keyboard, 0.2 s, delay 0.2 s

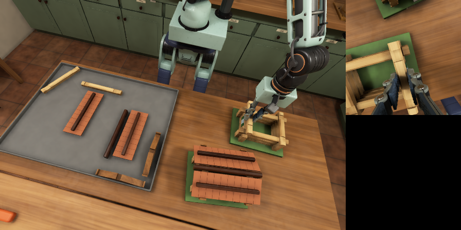R 347 558 323, -1 100 -1, -97 -1 25, 19. Base. Camera 671, 7 87 49, 100 -8 0

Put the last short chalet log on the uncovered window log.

> f3 s1 x19
